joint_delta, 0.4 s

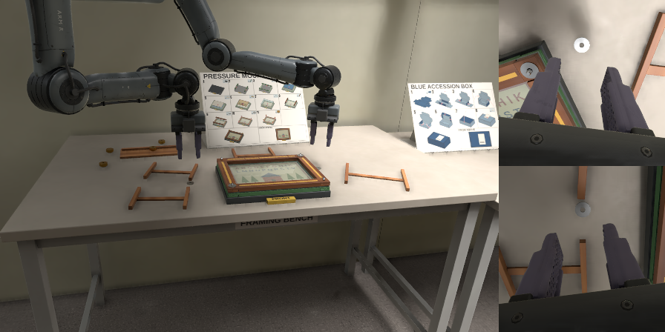R joints 0 12 -74 103 51 -94 83, 194 18 97, 0 -1 -100, 87 50 0, 42. L joints 21 4 6 66 -24 -87 -73, 541 286 97, 0 0 -100, 100 0 0, 42. Torso joints 638. Base. Camera 680 -946 485, -28 89 -37, 95 31 3

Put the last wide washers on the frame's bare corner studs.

R417449604422460600435500 L520520459399523588503500 B500500500
